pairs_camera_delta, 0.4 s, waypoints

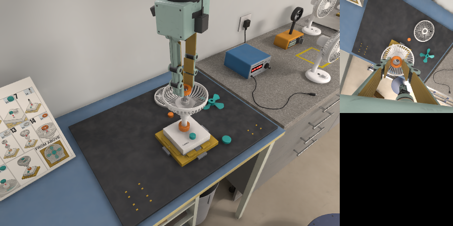R 41 -87 705, 4 75 66, 58 -56 59, 44. Camera 689, -2 -72 -69

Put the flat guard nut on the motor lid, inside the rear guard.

position x=+4 y=+1 z=+4 rotation rx=+0.3 ry=+0.6 rz=-0.7 grip=-4
